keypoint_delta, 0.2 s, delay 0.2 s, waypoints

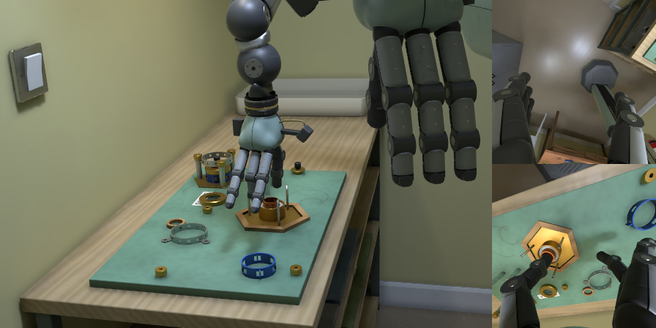R 12 437 1148, 1 100 3, -45 3 -89, 71, tips 0 -45 145, 23 97 134, 0 44 146, -23 103 129. L 119 158 525, 0 100 0, -9 0 100, 126, tips 0 76 145, 23 -74 147, 0 -74 147, -23 -74 147. Base. Camera 540, -2 32 95, 100 6 0

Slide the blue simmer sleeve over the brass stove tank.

R491510402528502478468498514t500499500i500504496m500501500r500500499 L500500500500499500500500500 B500500500
